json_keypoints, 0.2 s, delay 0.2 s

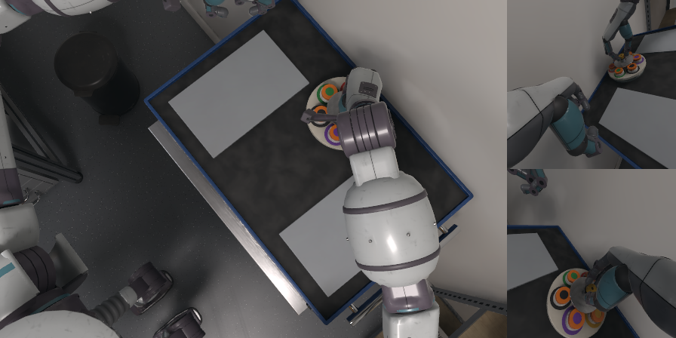R 837 75 105, 0 0 -100, 87 49 0, 15, tips 21 42 153, 34 76 154, 9 78 155. L 772 376 154, 0 0 -100, -82 58 0, 25, tips 24 -27 133, 25 -90 135, 9 -54 93. Base. Camera 486 -25 1042, 10 13 -99, 77 -63 0
{"right": {"points": [837.5, 75.3, 225.0, 822.2, 66.2, 105.1, 852.5, 83.4, 104.9], "thumb": [20.8, 41.6, 152.8], "index": [33.9, 76.2, 154.4], "middle": [8.9, 77.6, 154.7]}, "left": {"points": [771.8, 375.4, 273.7, 753.7, 389.0, 153.7, 790.5, 363.0, 153.7], "thumb": [24.3, -26.5, 133.3], "index": [25.0, -90.2, 135.0], "middle": [8.6, -53.8, 92.7]}, "base": [0.0, 0.0, 0.000]}

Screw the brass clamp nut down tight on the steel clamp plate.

{"right": {"points": [837.8, 77.3, 225.0, 828.0, 79.3, 105.0, 847.4, 73.9, 105.0], "thumb": [22.3, 52.6, 149.9], "index": [32.8, 70.8, 153.0], "middle": [8.9, 69.4, 151.7]}, "left": {"points": [772.0, 375.4, 274.7, 754.2, 388.9, 154.7, 790.9, 363.0, 154.7], "thumb": [24.1, -26.0, 133.3], "index": [25.7, -90.0, 134.9], "middle": [8.6, -54.1, 92.2]}, "base": [0.1, 0.1, 0.000]}
